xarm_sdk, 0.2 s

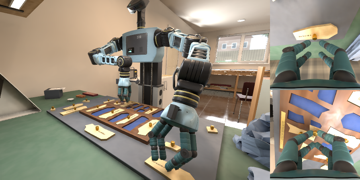R 343 94 78, -1 -2 -100, 92 38 -2, 7, tips 18 -11 131, 19 12 130, -19 6 128, -19 -6 128. L 625 485 64, 46 -9 -89, 19 98 0, 20, tips 19 18 131, 19 -18 131, -19 -18 131, -19 18 131. Base. Camera 866 581 281, -77 -60 -20, -62 79 0
right.set_servo_cartesian([343.1, 94.0, 77.7, -179.1, 0.8, 112.4])
right.set_gripper_position(54)
right.move_thumb(18.2, -11.0, 130.5)
right.move_index(18.6, 12.4, 130.4)
right.move_middle(-18.6, 5.7, 128.0)
right.move_ring(-18.6, -6.1, 128.0)
left.set_servo_cartesian([624.7, 485.3, 64.4, -180.0, 27.7, 169.3])
left.set_gripper_position(155)
left.move_thumb(18.7, 18.2, 131.1)
left.move_index(18.6, -18.4, 130.7)
left.move_middle(-18.6, -18.2, 130.8)
left.move_ring(-18.6, 18.3, 131.0)
base.move(0.0, 0.0, 0.0)

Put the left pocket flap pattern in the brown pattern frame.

right.set_servo_cartesian([341.5, 100.4, 58.3, -179.5, 0.2, 111.5])
right.set_gripper_position(0)
right.move_thumb(18.2, -1.2, 126.4)
right.move_index(18.6, -3.4, 123.5)
right.move_middle(-18.6, -2.5, 123.9)
right.move_ring(-18.6, 2.1, 123.9)
left.set_servo_cartesian([624.7, 484.5, 64.7, -180.0, 27.7, 169.3])
left.set_gripper_position(157)
left.move_thumb(18.7, 17.8, 130.8)
left.move_index(18.6, -18.5, 130.6)
left.move_middle(-18.6, -18.0, 130.8)
left.move_ring(-18.6, 17.9, 131.1)
base.move(-0.1, 0.1, 0.0)
